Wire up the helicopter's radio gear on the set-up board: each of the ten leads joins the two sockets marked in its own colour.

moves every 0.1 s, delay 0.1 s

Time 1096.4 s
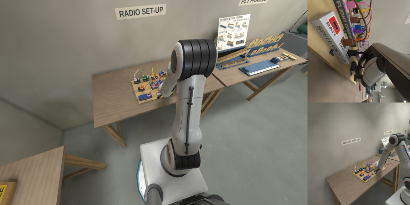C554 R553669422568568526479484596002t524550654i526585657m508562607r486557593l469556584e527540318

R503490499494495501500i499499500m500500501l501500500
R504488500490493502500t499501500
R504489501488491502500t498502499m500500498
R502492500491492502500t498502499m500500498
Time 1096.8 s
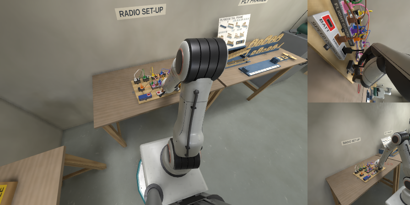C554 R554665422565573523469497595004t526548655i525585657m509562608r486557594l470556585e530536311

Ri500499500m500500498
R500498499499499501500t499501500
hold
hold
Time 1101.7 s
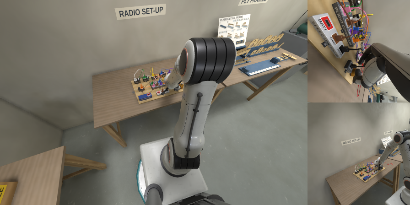C554 R552663422563574523466500594010t525545654i525589656m509562605r486557594l470556584e530535308

R481480492
R488477494502500500500
R497475497504500500500m500499500
R499468497506500501500
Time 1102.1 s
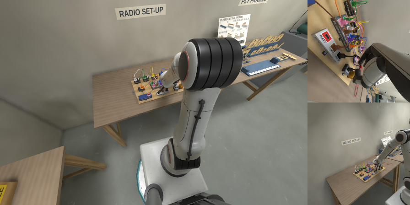C554 R546654420563574525465498594010t525545654i525589657m508562605r486557594l470556584e529532300

R497460496507500501500
R495458494508499501500
R493460492508498501500
R492464491507498500500
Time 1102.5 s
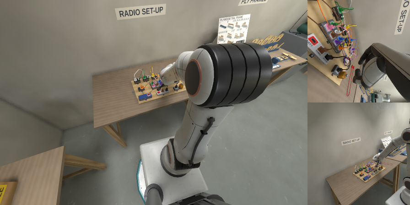C554 R544637419561571534464487592009t525545654i525589656m508561605r486557594l470556584e530529284

R491467492506498500500
R493475494504499501500
R495483496503499501500
R498492498
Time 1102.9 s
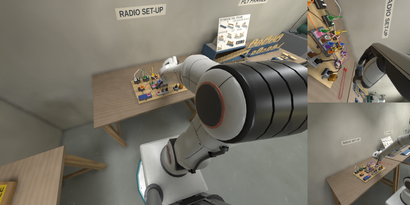C554 R541624416559569542462479590009t525545654i525589656m508561605r486557594l470556584e531528273

R500497499
hold
hold
hold
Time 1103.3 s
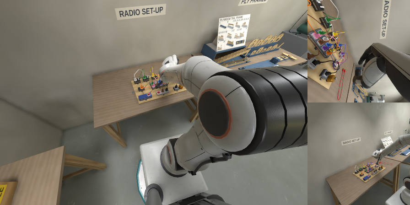C554 R540623416559569542462478590009t525545654i525589656m508561605r486557594l470556584e531528273

B501494500
B502484500
B503471500
B504460500
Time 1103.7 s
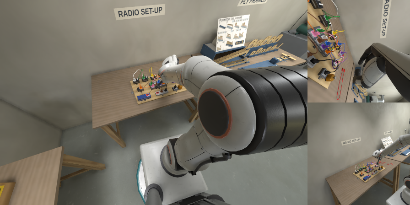C554 R540623416560568542462478590009t525545654i525589656m508561605r486557594l470556584e531528272

B505451500
B506446500
Ri501500500 B506440500
B506437500
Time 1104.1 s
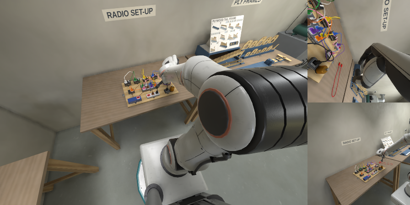C554 R540623416559568542462478590009t525545654i525589656m508561605r486557594l470556584e528528272

Ri499500500 B506436500
Ri499500500 B507437500
B506441500
B505448500
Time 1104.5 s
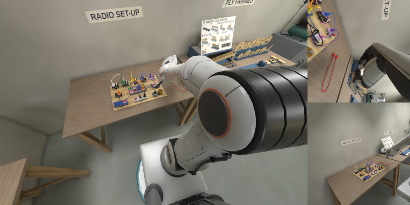C554 R540623416559569542462478590009t525545654i525589657m508561605r486557594l470556584e531528272

B505455500
B504464500
B502474500
B501486500
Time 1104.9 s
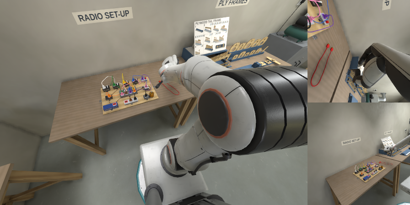C554 R540623416559569542462478590009t525545654i525589657m508561605r486557594l470556584e531528272

hold
hold
hold
hold
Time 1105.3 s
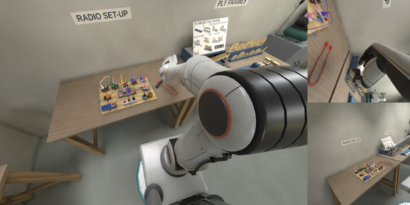C554 R540623416559569542462478590009t525545654i525589657m508561605r486557594l470556584e532528273

hold
R498505506500501501500
R496511512500503502500
R494515519500508506500
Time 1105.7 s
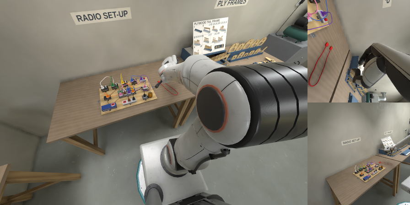C554 R539625417559569541463478590009t525545654i525589657m508561605r486557594l470556584e531528275

R492517522500513511500
R493517522500516513500
R494515519501517514500
R495515517501518515500
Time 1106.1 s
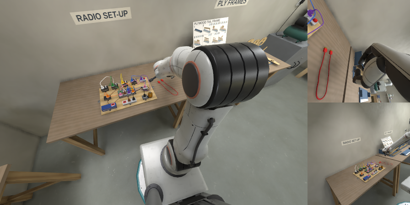C554 R536634427553581527491474596009t525545654i525589657m508561605r486557594l470556584e527530293

R496515517500519516500
R497516517500520516500
R497517515500521516500
R497519514501522517500
